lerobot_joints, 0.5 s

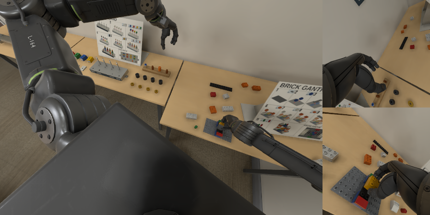R joints 67 45 -102 116 25 -61 79, 467 -108 854, -1 1 -100, 97 23 -1, 26, tips 13 17 104, 20 56 105, 6 56 105, -9 36 47, -18 35 43. L joints 129 73 -121 114 84 -60 33, 511 309 1126, 0 0 -100, -98 18 0, 45, tips 12 -10 104, 20 -68 105, 5 -68 105, -8 -34 55, -18 -33 50. Torso joints 766. Base. Camera 105 40 1418, 38 29 -88, 61 -79 0
{"right_j1.pos": 67.3, "right_j2.pos": 44.7, "right_j3.pos": -101.6, "right_j4.pos": 115.8, "right_j5.pos": 24.9, "right_j6.pos": -60.7, "right_j7.pos": 79.0, "right_grip.pos": 33, "right_thumb_x.pos": 12.8, "right_thumb_y.pos": 17.4, "right_thumb_z.pos": 104.5, "right_index_x.pos": 19.8, "right_index_y.pos": 56.3, "right_index_z.pos": 104.9, "right_middle_x.pos": 5.6, "right_middle_y.pos": 56.2, "right_middle_z.pos": 105.2, "right_ring_x.pos": -8.8, "right_ring_y.pos": 35.5, "right_ring_z.pos": 46.7, "right_little_x.pos": -18.4, "right_little_y.pos": 34.9, "right_little_z.pos": 42.8, "left_j1.pos": 129.3, "left_j2.pos": 72.8, "left_j3.pos": -121.0, "left_j4.pos": 113.6, "left_j5.pos": 83.9, "left_j6.pos": -59.5, "left_j7.pos": 32.6, "left_grip.pos": 55, "left_thumb_x.pos": 12.3, "left_thumb_y.pos": -10.5, "left_thumb_z.pos": 104.5, "left_index_x.pos": 19.9, "left_index_y.pos": -67.7, "left_index_z.pos": 104.8, "left_middle_x.pos": 5.3, "left_middle_y.pos": -67.5, "left_middle_z.pos": 104.9, "left_ring_x.pos": -8.3, "left_ring_y.pos": -34.2, "left_ring_z.pos": 55.1, "left_little_x.pos": -18.0, "left_little_y.pos": -33.0, "left_little_z.pos": 50.0, "t1.pos": 765.9, "forward.pos": 0.0, "left.pos": 0.0, "turn_left.pos": 0.0}

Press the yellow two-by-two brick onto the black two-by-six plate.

{"right_j1.pos": 66.1, "right_j2.pos": 44.8, "right_j3.pos": -101.9, "right_j4.pos": 114.5, "right_j5.pos": 24.0, "right_j6.pos": -59.2, "right_j7.pos": 78.8, "right_grip.pos": 14, "right_thumb_x.pos": 14.6, "right_thumb_y.pos": 39.1, "right_thumb_z.pos": 98.6, "right_index_x.pos": 18.7, "right_index_y.pos": 46.7, "right_index_z.pos": 102.0, "right_middle_x.pos": 4.8, "right_middle_y.pos": 45.5, "right_middle_z.pos": 101.1, "right_ring_x.pos": -9.0, "right_ring_y.pos": 35.7, "right_ring_z.pos": 46.5, "right_little_x.pos": -18.1, "right_little_y.pos": 34.9, "right_little_z.pos": 42.7, "left_j1.pos": 129.3, "left_j2.pos": 72.8, "left_j3.pos": -121.0, "left_j4.pos": 113.6, "left_j5.pos": 83.8, "left_j6.pos": -59.6, "left_j7.pos": 32.7, "left_grip.pos": 56, "left_thumb_x.pos": 12.1, "left_thumb_y.pos": -10.5, "left_thumb_z.pos": 104.5, "left_index_x.pos": 19.9, "left_index_y.pos": -67.9, "left_index_z.pos": 104.8, "left_middle_x.pos": 5.2, "left_middle_y.pos": -67.9, "left_middle_z.pos": 104.9, "left_ring_x.pos": -8.3, "left_ring_y.pos": -34.2, "left_ring_z.pos": 55.1, "left_little_x.pos": -17.3, "left_little_y.pos": -33.1, "left_little_z.pos": 49.6, "t1.pos": 765.9, "forward.pos": 0.1, "left.pos": 0.0, "turn_left.pos": 0.0}
